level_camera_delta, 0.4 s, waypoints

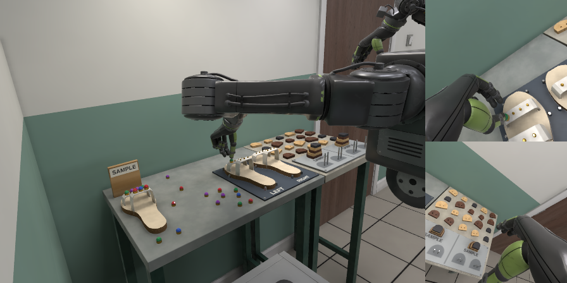R 569 74 1016, 0 100 0, -44 0 90, 96, tips 15 -12 123, 21 106 124, 4 106 125, -13 107 122, -28 104 102. L 35 348 926, 6 100 4, 56 -1 -83, 16, tips 15 -32 124, 24 -62 125, 7 -62 125, -10 -40 64, -22 -39 57. Camera 424, -2 30 95, 100 7 0

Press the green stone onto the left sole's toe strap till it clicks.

R500500500 L500512502501500499499t500500500i500500500m500500500r500499502l501500501
